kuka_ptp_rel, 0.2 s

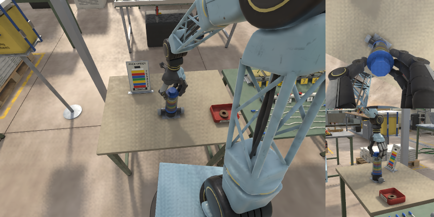R joints -17 17 5 119 -3 43 74, 560 197 208, 0 -1 -100, 64 -77 1, 67, tips 0 -44 176, 30 34 178, 0 46 178, -30 34 177. Torso joints 486. Camera 12 209 827, 58 4 -82, 7 -100 0

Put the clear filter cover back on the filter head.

PTP_REL {A1 -3.25, A2 0.10, A3 -3.83, A4 -0.17, A5 1.67, A6 0.17, A7 17.23}
GRIP(51.9)
